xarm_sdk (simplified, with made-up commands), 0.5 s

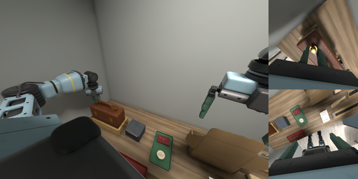R 360 -44 469, 0 0 -100, 0 -100 0, 110. L 354 641 212, 0 0 -100, 80 -60 0, 26. Base. Camera 94 56 659, 67 53 -51, 62 -78 0
right.set_servo_cartesian([360.3, -44.0, 468.8, -179.9, 0.1, 0.0])
right.set_gripper_position(850)
left.set_servo_cartesian([354.4, 641.0, 212.0, -179.7, 0.0, 52.9])
left.set_gripper_position(200)
base.move(0.0, 0.0, 0.0)

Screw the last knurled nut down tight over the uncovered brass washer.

left.set_servo_cartesian([354.2, 641.1, 211.7, -180.1, -0.1, 118.2])
base.move(0.0, -0.1, 0.0)
